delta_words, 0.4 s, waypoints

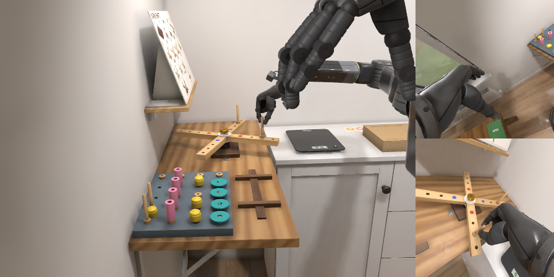R 183 384 1223, -16 98 -8, -58 -3 82, 2, tips 16 36 124, 16 60 125, 7 45 62, -10 43 56, -22 42 51. L 138 83 347, 0 100 0, 100 0 -8, 96, tips 15 12 123, 21 -106 124, 4 -106 125, -13 -107 122, -28 -104 102. Base. Camera 526, -2 34 94, 100 5 0

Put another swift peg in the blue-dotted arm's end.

R left 8 up 29 near 10 open 4t500496500i500502500m500499505r500497504l501498504 L right 0 B500500500
